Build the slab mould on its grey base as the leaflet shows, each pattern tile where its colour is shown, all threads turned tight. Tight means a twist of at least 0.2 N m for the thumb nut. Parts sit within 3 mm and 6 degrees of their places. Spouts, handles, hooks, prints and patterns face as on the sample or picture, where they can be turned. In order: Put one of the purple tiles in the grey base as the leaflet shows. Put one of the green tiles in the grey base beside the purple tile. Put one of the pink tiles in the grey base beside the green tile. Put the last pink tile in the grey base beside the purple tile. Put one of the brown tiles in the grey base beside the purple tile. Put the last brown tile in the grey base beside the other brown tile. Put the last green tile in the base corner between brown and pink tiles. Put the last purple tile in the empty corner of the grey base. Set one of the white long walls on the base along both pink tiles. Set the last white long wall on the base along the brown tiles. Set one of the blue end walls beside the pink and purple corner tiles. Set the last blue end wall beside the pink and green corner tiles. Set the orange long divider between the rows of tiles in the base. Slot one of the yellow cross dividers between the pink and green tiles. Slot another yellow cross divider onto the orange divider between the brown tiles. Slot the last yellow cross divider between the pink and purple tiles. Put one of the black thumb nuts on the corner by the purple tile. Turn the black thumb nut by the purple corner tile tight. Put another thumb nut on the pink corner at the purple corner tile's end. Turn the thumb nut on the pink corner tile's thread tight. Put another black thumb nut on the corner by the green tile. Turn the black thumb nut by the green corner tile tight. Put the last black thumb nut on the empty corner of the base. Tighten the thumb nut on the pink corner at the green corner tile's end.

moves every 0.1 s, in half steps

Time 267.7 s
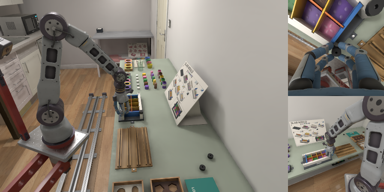C529 R465657480500600501575500434011t518487647i518513647m482513646r482487647e404527455

R500500500500380500500
R500500500500380500500
R500500500500380500500
R500500500500380500500
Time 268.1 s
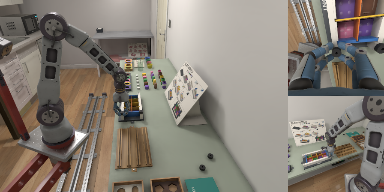C529 R465657480500600501599500511011t518487647i518513647m482513646r482487647e404527455

R500500500500380500500
R500500500500380500500
R500500500500380500500
R500500500500380500500
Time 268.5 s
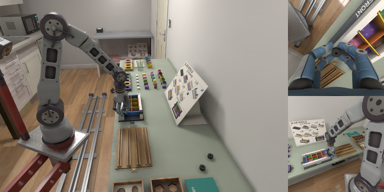C529 R465657480500600500558500581011t518487647i518513647m482513646r482487647e404527456

R500500500500382500500
R500500500500382500500
R500500500500380500500
R500500500500380500500
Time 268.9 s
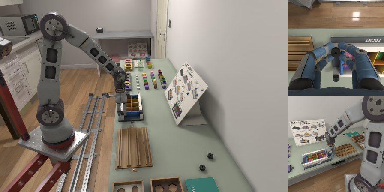C529 R465657480500600500479500598011t518487647i518513647m482513646r482487647e404527456

R500500500500380500500
R500500500500380500500
R500500500500380500500
R500500500500380500500
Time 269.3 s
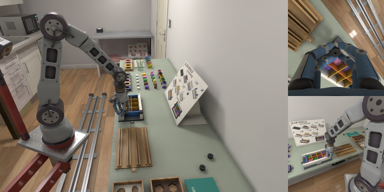C529 R465657480501600500414501550011t518487647i518513647m482513646r482487647e404527456

R500500500500380500500
R500500500500406500500
R500500500500450500500
hold
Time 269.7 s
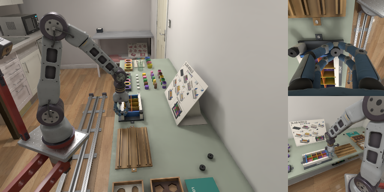C529 R465657480501600500401501490011t518487647i518513647m482513646r482487647e403527456

hold
hold
R500500500502504501500t500504500i500496500m500497500r500504500
R500500500502514501500t500505500i500495500m500495500r500506500
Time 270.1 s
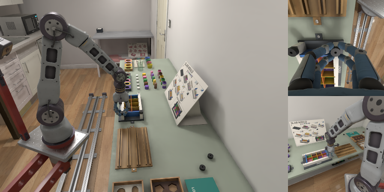C529 R465657480500600501400500491007t518488647i518512647m482512647r482488647e404527455

R500500500500552500500t500505500i500495500r500506500
R500500500498592499500t500500499i500494500m500495500r500506500
R500500500500614500500i500499500m500495500
R498500499500620500500t500502499i500499499m500499499r500502499
